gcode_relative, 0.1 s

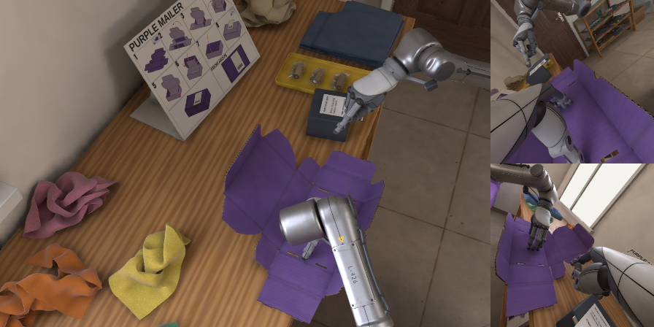R 700 -253 895, 16 18 -97, 64 73 24, 0, tips 27 85 103, 30 115 134, 5 44 72, -10 40 65. L 682 35 796, 2 -3 -100, 2 100 -3, 104, tips 9 10 133, 24 -112 135, 7 -113 135, -12 -113 132. Base. Camera 558 685 1832, 28 -58 -77, -90 -43 -1

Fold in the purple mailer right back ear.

T1 G91 G1 X19.7 Y2.9 Z-10.2 A-2.0 B1.4 C2.4 S0.0
T1 M100 (middle) -0.2 0.3 -1.1
T2 G91 G1 X0.0 Y0.0 Z0.0 A0.0 B0.0 C0.0 S103.6
